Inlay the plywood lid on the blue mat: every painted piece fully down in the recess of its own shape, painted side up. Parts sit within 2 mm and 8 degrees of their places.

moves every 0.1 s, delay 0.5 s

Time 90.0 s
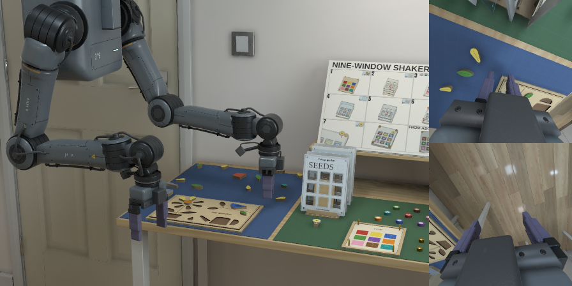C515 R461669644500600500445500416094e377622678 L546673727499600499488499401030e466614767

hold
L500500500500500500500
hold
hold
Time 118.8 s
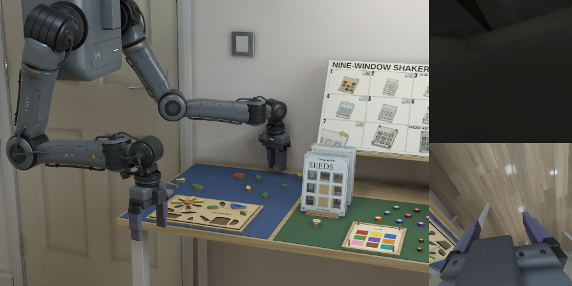C515 R461669644500600500445500416094e377622678 L559677811508599507569500428041e467616793

L500509499
L500507500
L500505500500500500510
hold
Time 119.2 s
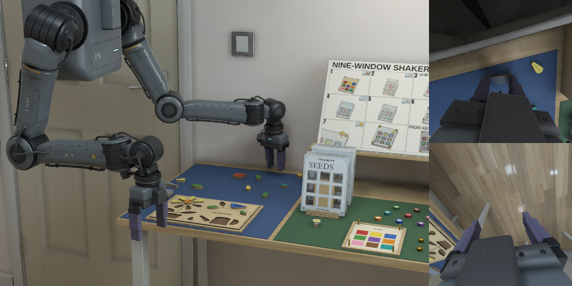C515 R461669644500600500445500416094e377622678 L558677807507599507569500428041e465617792

hold
hold
L500499500
L500492500
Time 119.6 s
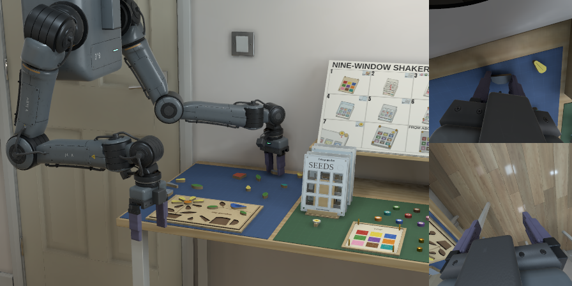C515 R461669644500600500445500416094e377622678 L557681805507600507569500428041e465617791

L500485500
L500489501500495500500
L500496501500489500481
L500499500499479501500
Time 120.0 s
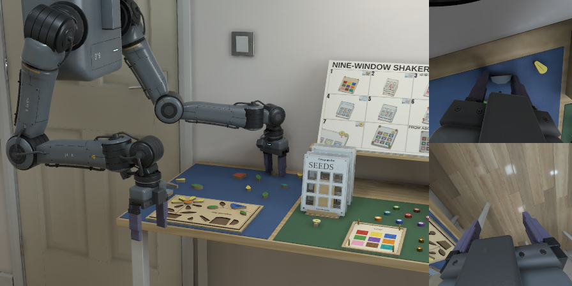C515 R461669644500600500445500416094e377622678 L557681805507600507569500428051e465617790

L500499499498469501500
L500499500498460501500
L500499499498454501500
L500498499498452501500
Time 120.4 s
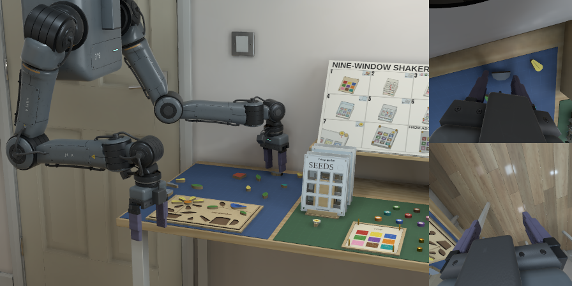C515 R461669644500600500445500416094e377622678 L557677806507599507571500430051e465617791

L500498499497452500500
L500499500497451499500
L500499499498452499500
L501498499498458499500
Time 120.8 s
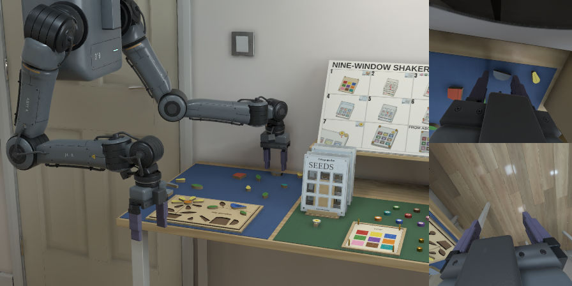C515 R461669644500600500445500416094e377622678 L557677806502600507597500477036e471614790

L501499499499465499500
L501499500499475500500
L500499500500485500500
L500500500500493500500
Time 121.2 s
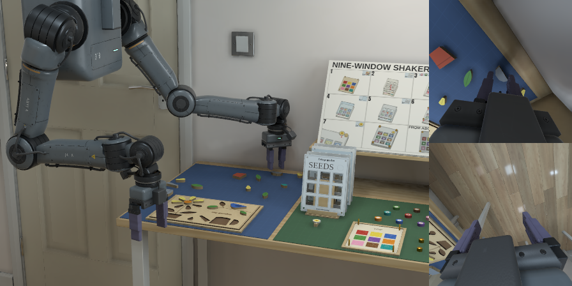C515 R461669644500600500445500416094e377622678 L557676805499600502587500549032e478609786

hold
hold
hold
L500505500
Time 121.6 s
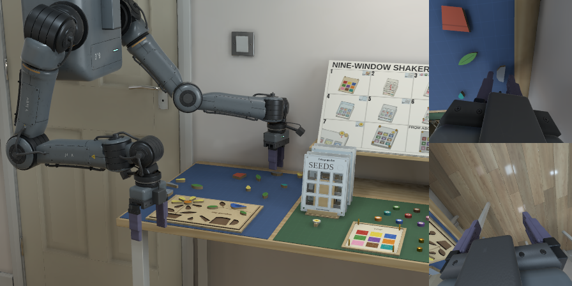C515 R461669644500600500445500416094e377622678 L558676805500600500557500582032e482607783

L500511500
L500512499500499500500
L501510500
L500506500
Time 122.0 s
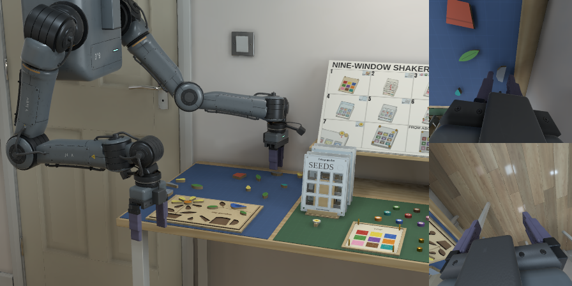C515 R461669644500600500445500416094e377622678 L558676805500600500552500586032e482606782

L500503500501500499468
hold
L500500500500500500500
hold
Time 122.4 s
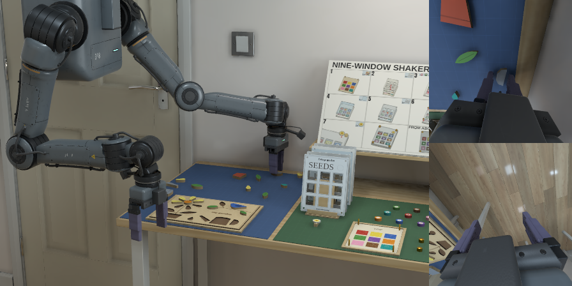C515 R461669644500600500445500416094e377622678 L558680805500600499551501586032e482606781

L500500501
hold
hold
Le494505505
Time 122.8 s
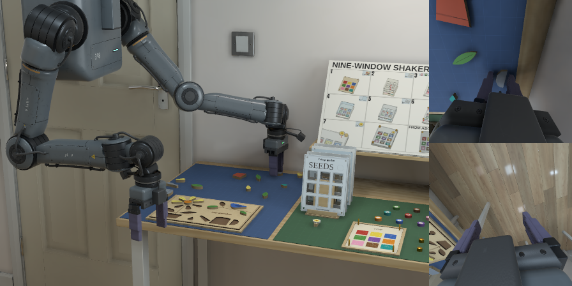C515 R461669644500600500445500416094e377622678 L558681805500600500551500586030e482606780

Le489510509
Le487511510
Le487510509
L500499500e488508509
L500492500e491506508
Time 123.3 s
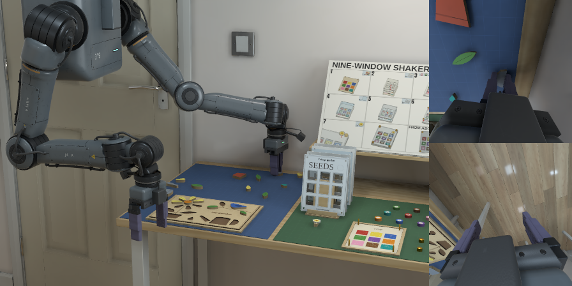C515 R461669644500600500445500416094e377622678 L558681805500600500551500586018e482606780

L500484500
L500485498500502500500
L499492496500505500500
L497496492500509500500
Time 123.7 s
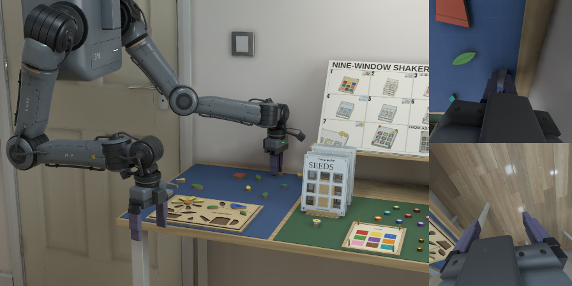C515 R461669644500600500445500416094e377622678 L558681805500600500551500586018e477610784

L496496488499513500500
L494496484499518500500
L493496480500522500500
L491497475500528500500
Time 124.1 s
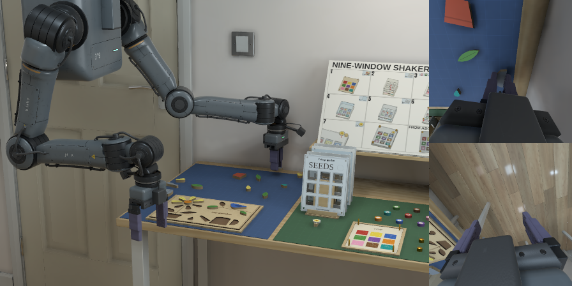C515 R461669644500600500445500416094e377622678 L558676804500600500552499585018e474612788

L490497471500532501500
L488497467500537500500
L487497463500542500500
L485499459500546500500
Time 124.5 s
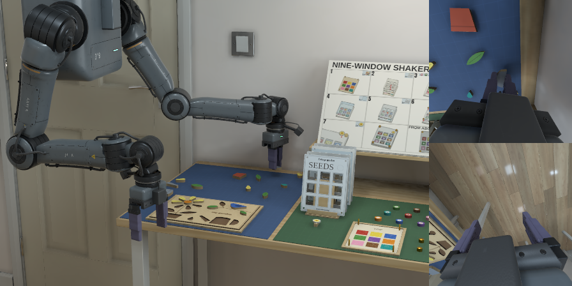C515 R461669644500600500445500416094e377622678 L556674799500600500568500573018e471614788

L484500457499548501500
L484500456499549501500
L485500456499549500500
L484500456500549500500
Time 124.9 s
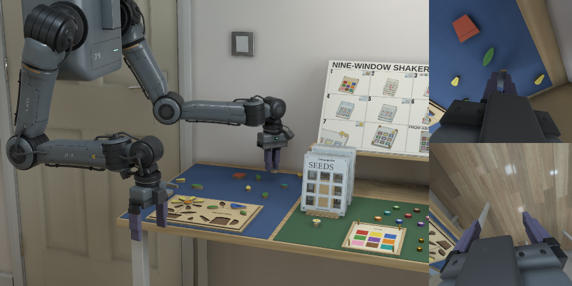C515 R461669644500600500445500416094e377622678 L552672787500600500594500533018e464618787

L484500456500549500500
L485500456500549500500
L485500456499549500500
L484500456499550501500
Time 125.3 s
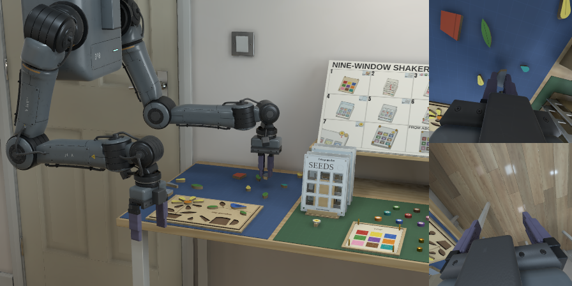C515 R461669644500600500445500416094e377622678 L544672766500600500588500453018e456621783

L484500456500550501500
L485500456500549500500
L485500456499549500500
L484500456499549500500
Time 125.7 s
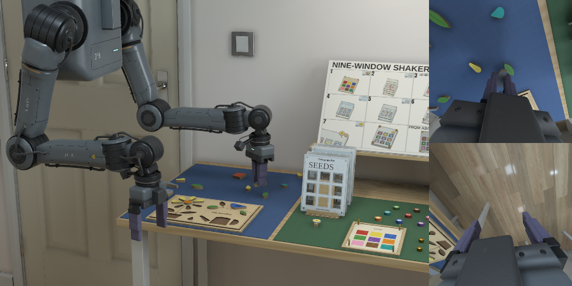C515 R461669644500600500445500416094e377622678 L538672749500600501540500408018e453621779

L484500456500549500500
L485501458500547500500
L486502460500544500500
L488503465500540501500
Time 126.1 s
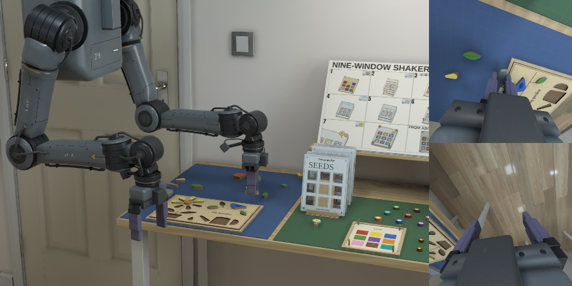C515 R461669644500600500445500416094e377622678 L532672729500600501466501406018e453621773

L489502469500535501500
L491503473499530500500
L492504477499526500500
L493504482500521500500
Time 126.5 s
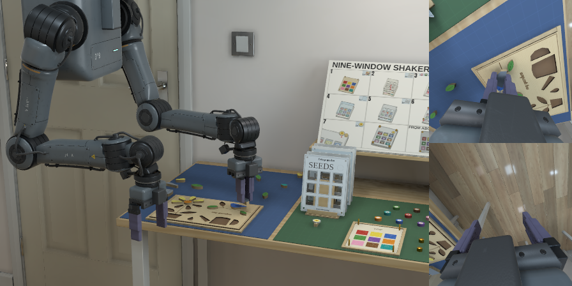C515 R461669644500600500445500416094e377622678 L525672710501600500411501455018e455618766

L495503486500516500500
L497503491500510500500
L498504494500506500500
L499504497500503500500
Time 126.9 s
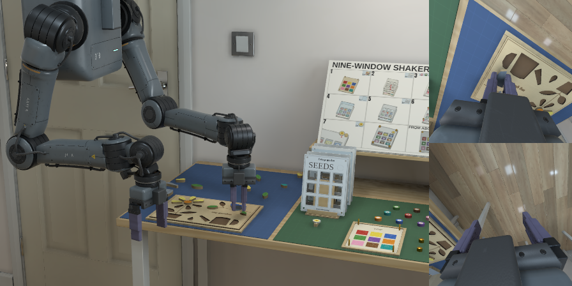C515 R461669644500600500445500416094e377622678 L520674695500600500400500508018e460614759

L499505499
hold
hold
hold
